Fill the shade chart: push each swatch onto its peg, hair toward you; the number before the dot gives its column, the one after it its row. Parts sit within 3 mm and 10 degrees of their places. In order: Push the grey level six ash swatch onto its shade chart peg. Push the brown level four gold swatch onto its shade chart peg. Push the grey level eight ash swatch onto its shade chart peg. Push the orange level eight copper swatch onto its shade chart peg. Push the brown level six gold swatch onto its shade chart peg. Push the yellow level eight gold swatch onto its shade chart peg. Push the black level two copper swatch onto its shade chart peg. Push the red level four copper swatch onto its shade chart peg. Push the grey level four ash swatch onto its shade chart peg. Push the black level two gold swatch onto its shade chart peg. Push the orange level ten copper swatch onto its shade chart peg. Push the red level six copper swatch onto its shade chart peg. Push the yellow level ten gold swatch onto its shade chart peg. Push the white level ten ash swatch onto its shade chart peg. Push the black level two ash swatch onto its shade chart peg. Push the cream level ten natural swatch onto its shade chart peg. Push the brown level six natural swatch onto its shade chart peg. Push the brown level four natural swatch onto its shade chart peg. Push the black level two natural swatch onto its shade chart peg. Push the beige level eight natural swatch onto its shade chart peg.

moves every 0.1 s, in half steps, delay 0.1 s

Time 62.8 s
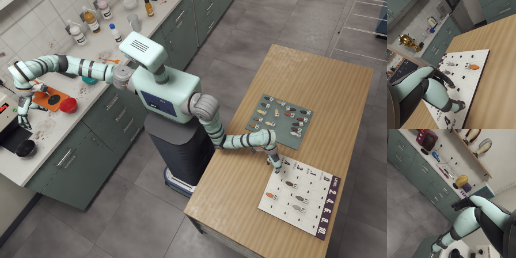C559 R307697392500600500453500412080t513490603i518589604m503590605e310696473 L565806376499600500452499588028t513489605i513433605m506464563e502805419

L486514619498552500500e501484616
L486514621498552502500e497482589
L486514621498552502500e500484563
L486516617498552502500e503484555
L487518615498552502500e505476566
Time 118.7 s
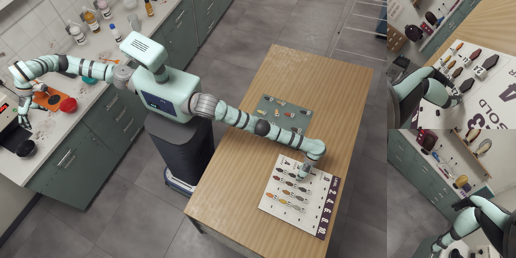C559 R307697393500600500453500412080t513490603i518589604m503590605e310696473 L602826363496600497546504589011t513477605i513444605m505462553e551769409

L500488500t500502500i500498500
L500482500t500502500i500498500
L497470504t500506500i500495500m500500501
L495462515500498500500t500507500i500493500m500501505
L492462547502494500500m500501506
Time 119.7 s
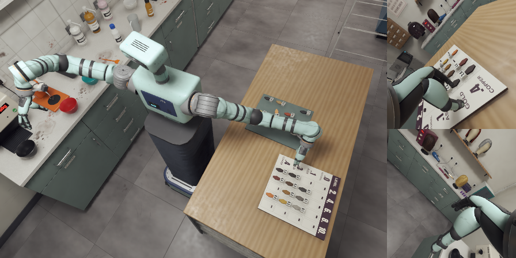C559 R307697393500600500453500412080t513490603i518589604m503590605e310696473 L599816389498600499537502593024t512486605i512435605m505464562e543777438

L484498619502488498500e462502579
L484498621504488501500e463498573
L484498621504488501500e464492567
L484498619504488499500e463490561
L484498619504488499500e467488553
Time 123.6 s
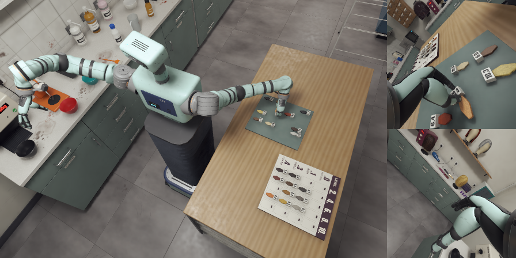C559 R308697393500600500453500412080t513490603i518589604m503590605e310696473 L590822463501600505511495599006t513474605i513449605m505463557e526773469

L487460431500484500500m500500497e465524502
L482472402500476500500e459540489
L479486383500472502500e461544481
L478496377498470502500m500499498e466544474
L478498377498470502500e471544467
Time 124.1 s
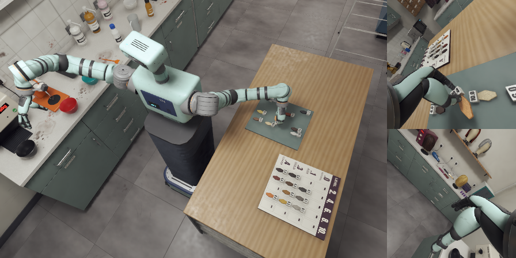C559 R307697393500600500453500412080t513490603i518589604m503590605e310696473 L585816437499600506489494599006t513474605i513449605m506463554e515782466

L478498377498470502500e476542460
L478498377498470500500e481540454
L478498379498470500500e486538449
L478498379498470502500e492538442
L478498379498470502500e495536434
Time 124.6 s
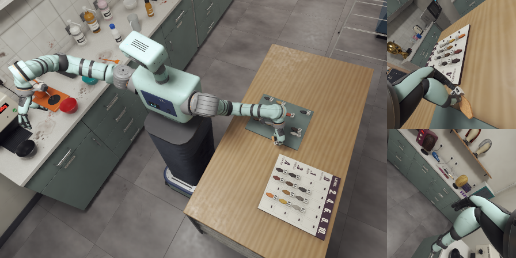C559 R307697393500600500453500412080t513490603i518589604m503590605e310696473 L578816404497600505461494592006t513474605i513449605m506462553e511793453

L478498379498470500500e496534428
L478498379500470500500e497532420
L477498381500470500500e497530410
L479498381498472500500e492524403
L479498381498472500500e491518399
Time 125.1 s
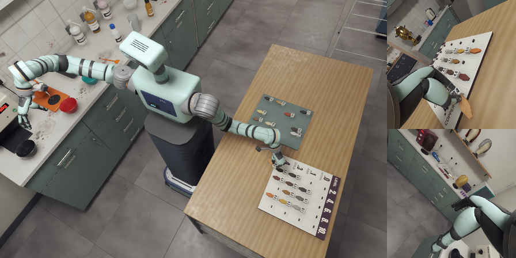C559 R307697393500600500453500412080t513490603i518589604m503590605e310696473 L572816371495600503437495577006t513474605i513449605m506462553e509801430

L477498381500470500500
L477498383500470500500
L477498383498470500500
L479502385498470500500
L481508397500474500500
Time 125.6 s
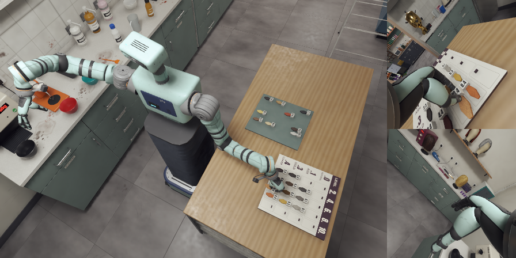C559 R307697392500600500453500412080t513490603i518589604m503590605e310696473 L565817338494600501418494556006t513474605i513449605m506462553e505802401

L484514416500480498500
L490516450498488498500
L497516479498494500500
L499508496
hold
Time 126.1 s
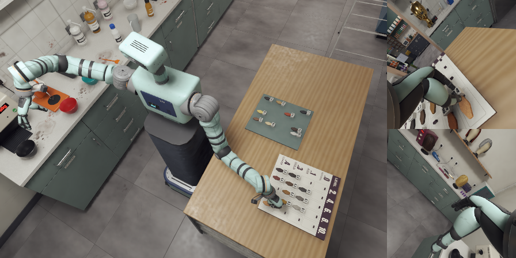C559 R307697392500600500453500412080t513490603i518589604m503590605e310696473 L562821325494600500412495547006t513474605i513449605m506462553e503800392

hold
hold
hold
L502498502
L503498505
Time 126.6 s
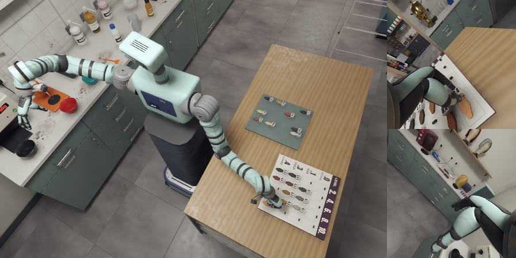C559 R307697392500600500453500412080t513490603i518589604m503590605e310696473 L562821325494600500412495547006t513474605i513449605m506462553e503800393

L503498507
hold
hold
hold
L502504502
L502512502500498500500
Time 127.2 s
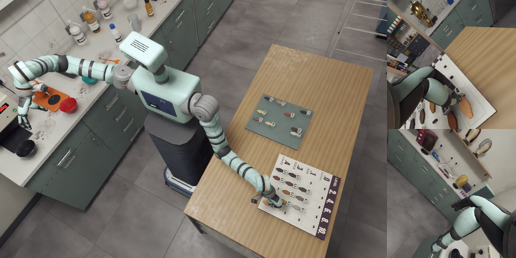C559 R307697392500600500453500412080t513490603i518589604m503590605e310696473 L563821325494600500412495547006t513474605i513449605m506462553e503800393

L502516502
L502516502
L502514502
L502510502
L500506502
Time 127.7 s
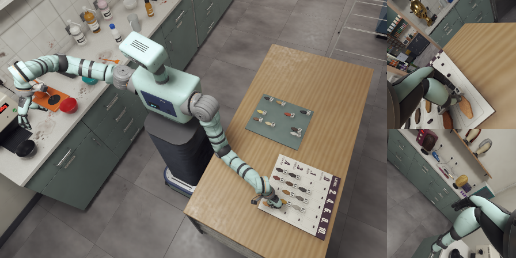C559 R307697392500600500453500412080t513490603i518589604m503590605e310696473 L563826325494600500412495546006t513474605i513449605m506462553e504801395

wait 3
L502500502t501494498i501507498
Lt500499500i500499500
L502498502t500501500
L500494502t500501500i500498500
L502488502t500502500i500498500
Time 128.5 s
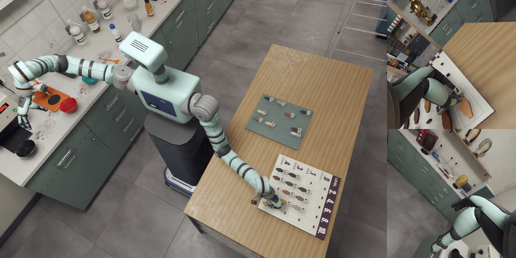C559 R307697392500600500453500412080t513490603i518589604m503590605e310696473 L563826326494600500412495546008t513475605i513447606m506462553e503801395

L502482502t500503500i500498500
L503470507t500508500i500492500m500500502
L505462517t500509500i500490500m500503504
L516462547m500502506
L530470584m500501506e511510542
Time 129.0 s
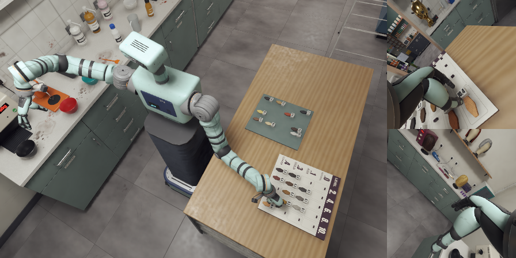C559 R307697392500600500453500412080t513490603i518589604m503590605e310696473 L564819328494600500412495546020t512484605i513438606m506464556e503801395

L539482608m500499505e514512563
L543492617502500500500e513510569
L543496619e512506573
L543498619
L543498619502498498500
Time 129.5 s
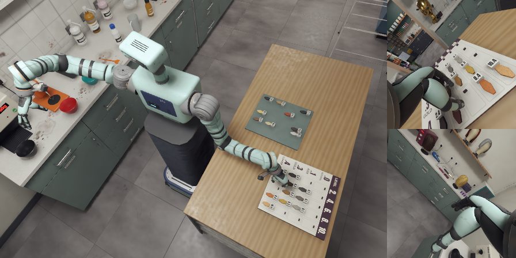C559 R307697393500600500453500412080t513490603i518589604m503590605e310696473 L575816358494600500412495547024t512486605i513435606m506464562e507803414

L541498616
L541498616
L541498616
L543500619
L543498617
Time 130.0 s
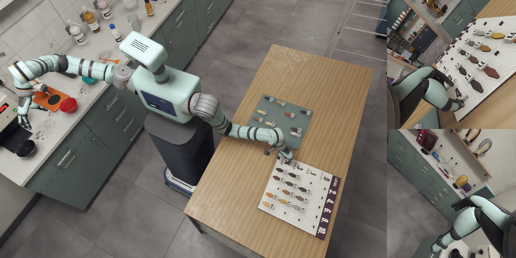C559 R307697393500600500453500412080t513490603i518589604m503590605e310696473 L587816390495600501411495546024t512486605i513435606m506464562e511800435

L543498617502498500500e512478561
L541498616e511476555
L541498616e513474553
L542498614e516470551
L542498614e519468546
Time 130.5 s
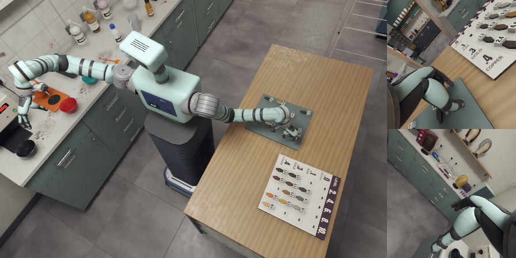C559 R307697393500600500453500412080t513490603i518589604m503590605e310696473 L599816422495600501411495545024t512486605i513435606m506464562e515793451

L541498616e524466540
L541502616502498498500e526464537
L540506612e529464531
L534512597e531466521
L528518576e528472513
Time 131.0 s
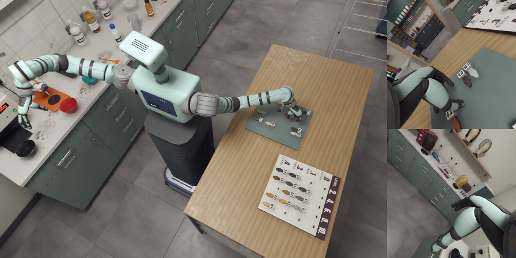C559 R307697393500600500453500412080t513490603i518589604m503590605e310696473 L611818454495600501411495545024t512486605i513435606m506464562e523783460

L519520546
L507518519
hold
L498502498
hold
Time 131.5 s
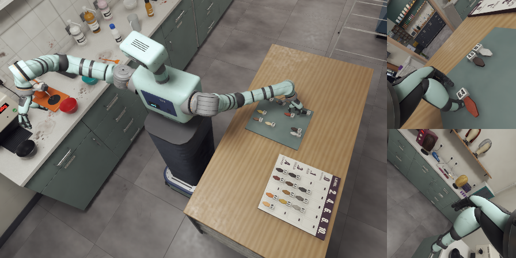C559 R307697393500600500453500412080t513490603i518589604m503590605e310696473 L614822463495600502411495545024t512486605i513435606m506464562e526780461

hold
hold
hold
L499496496
L499496494
hold
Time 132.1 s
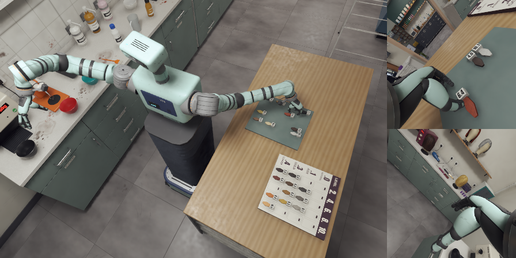C559 R307697393500600500453500412080t513490603i518589604m503590605e310696473 L614822463495600502411495544024t512486605i513435606m506464562e525781460

hold
hold
L498508498t500494500i500507500
L498520498
L500522498i500507500
L500518498t500495500i500507500
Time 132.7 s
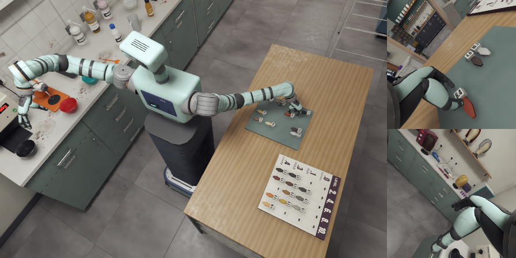C559 R307697393500600500453500412080t513490603i518589604m503590605e310696473 L614825462495600502411495544016t513481605i513441606m506464562e525781460

L500510498t500496500i500507500
Lt500495500i500507500
Lt500495500i501508500
Lt500495500i500503499
Lt500494500
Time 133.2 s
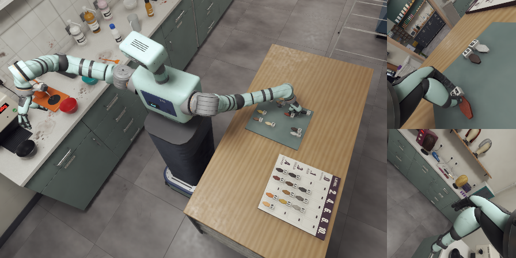C559 R307697393500600500453500412080t513490603i518589604m503590605e310696473 L614827462495600502411495544008t512476605i513448607m506464562e526781459

Lt500495499i501509498
Lt501491497i502514496m500500498
Lt501487495i503518494m500500497
Lt501486495
L498494498t501486496m500500497
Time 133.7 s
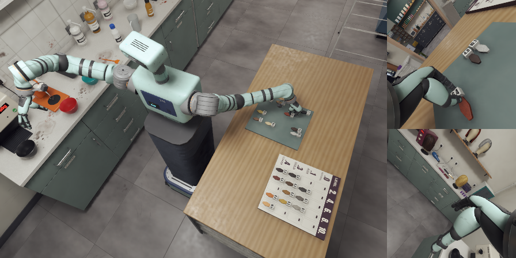C559 R307697393500600500453500412080t513490603i518589604m503590605e310696473 L614827462495600502411495544006t512476605i513451606m506463560e526781459

L498484498
L499470496
L496458487i503515495m500500497
L487456457e484512497
L476460425e476526486
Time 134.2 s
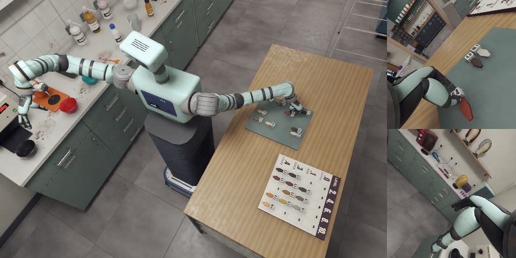C559 R307697393500600500453500412080t513490603i518589604m503590605e310696473 L613821460495600502411495544007t512476605i514451606m506463556e524782460

L466474399500502500500t502486496m500500498e471534479
L461488382e473536469
L460496376e476536461
L460498376498500502500t503486496m500499499e481534456
L460500378e484532453
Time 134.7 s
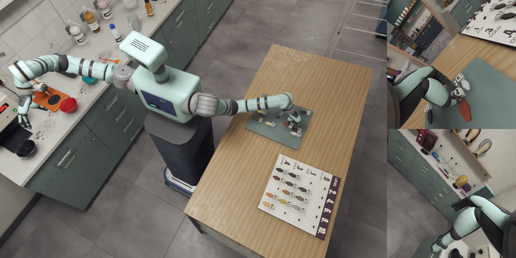C559 R307697393500600500453500412080t513490603i518589604m503590605e310696473 L603816431496600502411495545006t512476605i515451606m506463554e516792451

L462498378498502502500e489530447
L462498378e492526442
L462498378e492524438
L462498378e493522434
L461498380498502502500e494520430
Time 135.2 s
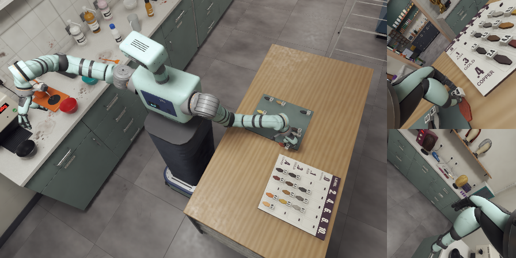C559 R307697393500600500453500412080t513490603i518589604m503590605e310696473 L592816398495600502411495545007t513476605i515451606m506462553e513799435

L461498380
L461498380t503486496
L459500380
L461502382498502502500
L465508393
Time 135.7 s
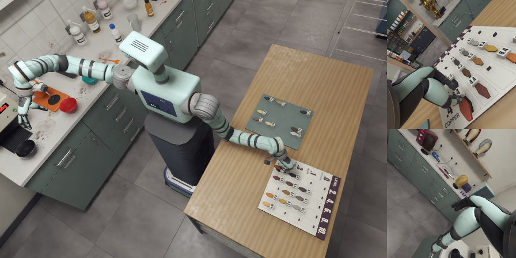C559 R307697393500600500453500412080t513490603i518589604m503590605e310696473 L580817365494600501412495546007t514476605i515451606m506462553e510802414

L472514414
L483516446
L492516476
L497508493
hold
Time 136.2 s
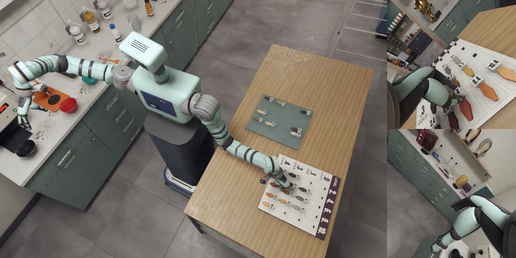C559 R307697392500600500453500412080t513490603i518589604m503590605e310696473 L575821348494600500412494547007t514476605i515451606m506462553e508802407

Lt503485496i500514495
hold
hold
hold
L501498504
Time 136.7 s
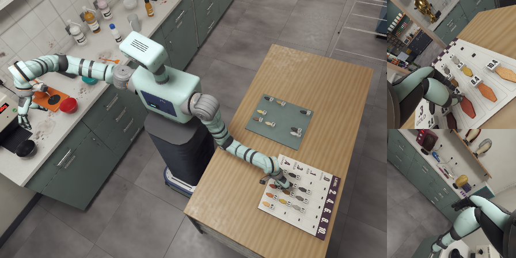C559 R307697392500600500453500412080t513490603i518589604m503590605e310696473 L575821348494600500412494547007t516476605i513451606m506462553e508802407

hold
hold
Lt500486496
hold
hold
L504496503500514500500
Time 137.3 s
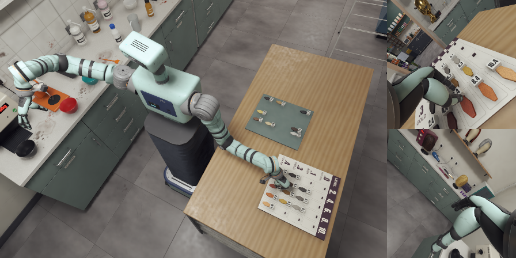C559 R307697392500600500453500412080t513490603i518589604m503590605e310696473 L575821348494600500412494547007t516476605i513451606m506462553e508802408

L504498503500528500500t499486496
L504504503500522500500
L504510503
L502514500
L500516500
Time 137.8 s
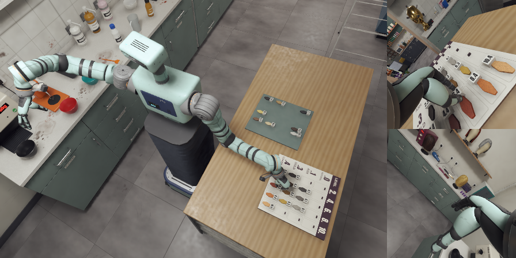C559 R307697393500600500453500412080t513490603i518589604m503590605e310696473 L575823348494600501419494559007t515476605i513451606m506462553e511802411

L500514502
L500512502
hold
L502502502t499486496
hold
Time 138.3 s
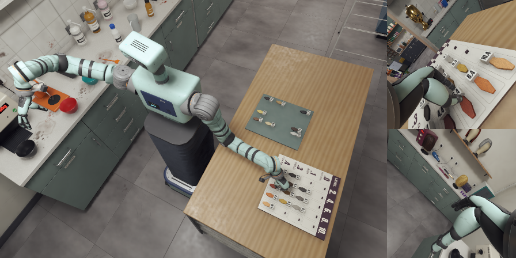C559 R307697393500600500453500412080t513490603i518589604m503590605e310696473 L575826348494600501419495559007t515476605i513451606m506462553e511802412

hold
L502500500t499490497i502511496
L502498500t500496499i501504499
L502496502t500501500i500499500
L500494502
L500490502t500501500i499498500
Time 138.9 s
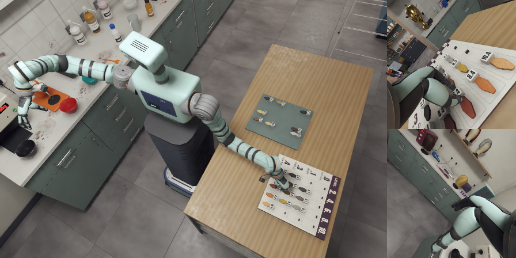C559 R307697392500600500453500412080t513490603i518589604m503590605e310696473 L575826348494600501419494559009t515478605i513449607m506462553e511802412

L500482502t500502500i499498500
L501468506498502500500t500505500i500493499m500500501
L501460518498506500500t499510500i500488499m500501504
L499464555500518498500t499514500i500485499
L497472593500532498500t499509499m500501507
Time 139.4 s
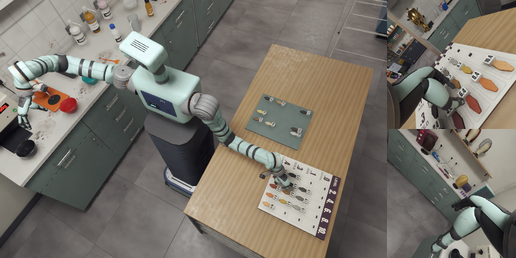C559 R307697392500600500453500412080t513490603i518589604m503590605e310696473 L575818354495600501423496564024t514487605i513437606m506463556e512802416

L494482619498540498500t499503500
L495492629498544498500t499499500i500499500
L496496631498546500500t499498500m499500502e491476614
L497498629498546500500e486470605
L495498627498546500500e486464597
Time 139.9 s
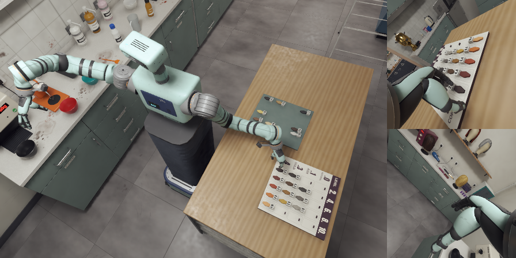C559 R307697393500600500453500412080t513490603i518589604m503590605e310696473 L574816387498600501455498589029t513489605i513433606m505464562e510797446

L495498629498546500500e487460589
L497498629496546499500e488462571
L497498629496544499500e491478539
L497498629498544500500e499490516
L495500627498546502500e512490510
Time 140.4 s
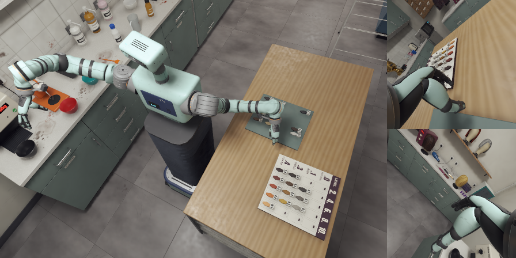C559 R307697393500600500453500412080t513490603i518589604m503590605e310696473 L573816422500600498496502600028t513489605i513433606m505464562e507790461

L495500627498546502500e521478520
L495502627498546500500
L497502627500546500500
L495506625500544500500
L496514609500538500500
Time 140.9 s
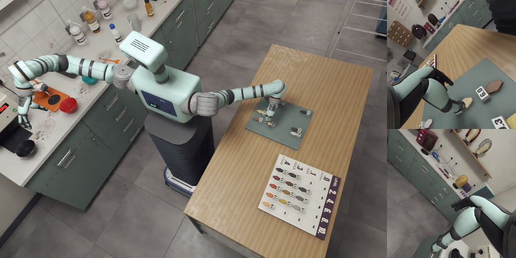C559 R307697393500600500453500412080t513490603i518589604m503590605e310696473 L573817457498600496538505592028t513489605i513433606m505464562e514778471

L496520586500530502500e533454524
L498520550500520502500e522468514
L499518520
L499510504
hold
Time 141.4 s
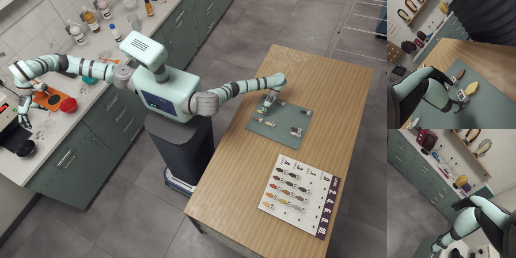C559 R307697393500600500453500412080t513490603i518589604m503590605e310696473 L572822470497600495552506585028t513489605i513433606m505464562e519772474

hold
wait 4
L501498496
hold
hold
hold
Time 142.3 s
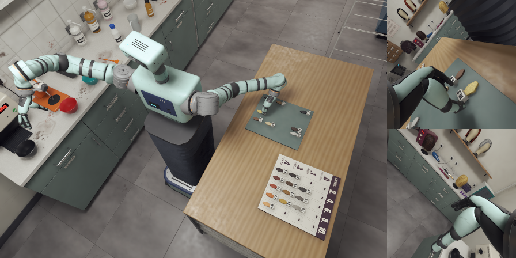C559 R307697393500600500453500412080t513490603i518589604m503590605e310696473 L572823470497600495551506586028t513489605i513433606m505464562e519772474

L500508498t500495500i500505500
L500518498
L501522496t500495500i500505500
L501518496t500496500i500506500
L500510498502502498500t500496500i500506500
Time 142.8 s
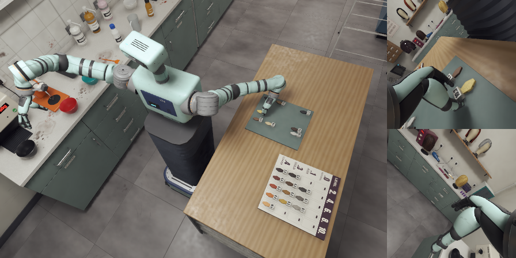C559 R307697393500600500453500412080t513490603i518589604m503590605e310696473 L572827469497600495551506586020t513484605i513438606m505464562e520774471

Lt500496500i500506500
Lt500496500i500506500
Lt500495500i500506500
Lt500495500i500507500
Lt500498499i500504499
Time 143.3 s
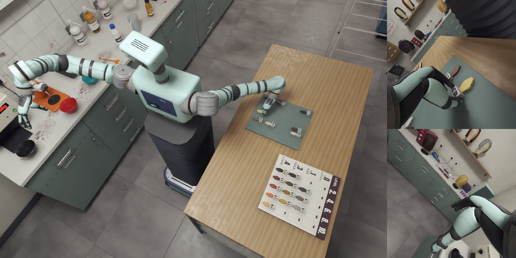C559 R307697393500600500453500412080t513490603i518589604m503590605e310696473 L572828470497600496552505585012t513479605i513445606m505464562e520774471

Lt500494498i501508497m500499499
Lt501489497i502512496m501500497
Lt501486497i502512496
L500492498m500500497
L500482498m500500497
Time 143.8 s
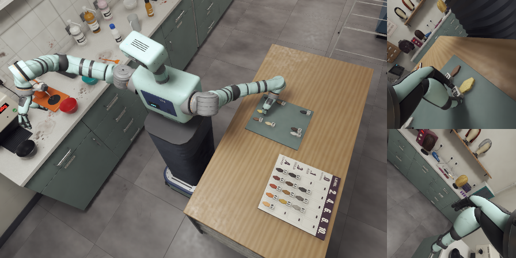C559 R307697393500600500453500412080t513490603i518589604m503590605e310696473 L572827470497600496552505585011t513479605i513447605m506464559e520774471

L499472496
L500462490m500500497
L502456464
L503456434
L504472403500498502500m500500498e493516491
